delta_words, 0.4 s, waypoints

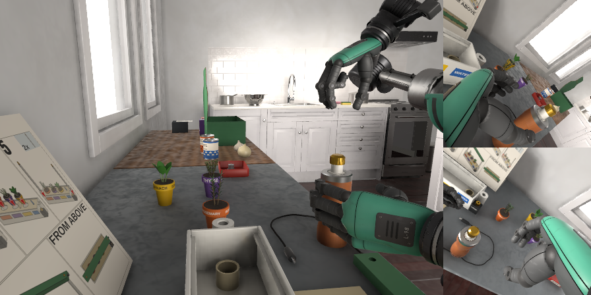R 256 30 610, -6 100 0, -99 -6 -10, 41, tips 15 18 125, 24 75 125, 6 75 126, -10 40 66, -22 39 59. L 202 156 433, 12 4 99, 99 0 -12, 78, tips 15 0 124, 21 -93 125, 4 -93 125, -13 -93 122, -28 -95 107. Base. Camera 299, 0 20 98, 100 1 0

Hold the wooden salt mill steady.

R right 0 close 1t500500500i500501500m500500500r500500500l500501500 L up 1 near 1 tipaway 0 close 1t500500500i500500500m500500500r500500500l500500500 B500500500
